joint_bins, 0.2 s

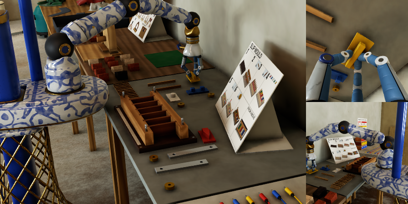R joints -25 65 -7 52 6 64 16, 639 238 903, 0 -1 -100, 100 5 0, 9, tips 0 -18 146, 6 7 144, -7 7 143. Torso joints 594. Base. Camera 174 -1885 1638, 12 92 -37, 99 -15 -7

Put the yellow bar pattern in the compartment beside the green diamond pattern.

132 107 123 160 132 118 142 0 128 128 128 128 128 128 128 128 128 128 128 128 128
